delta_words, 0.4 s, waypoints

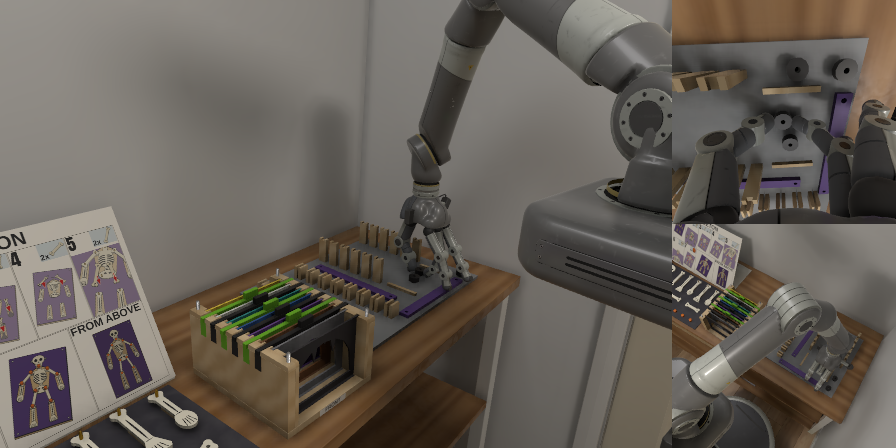R 220 527 1160, 3 100 -2, 70 -4 -71, 23, tips 0 -25 175, 30 108 170, 0 21 178, -30 94 176. Base. Camera 559, 1 35 94, 100 -4 0

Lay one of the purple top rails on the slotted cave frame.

R right 0 open 9t500495500i500501499m500503499r500504498 B500500500
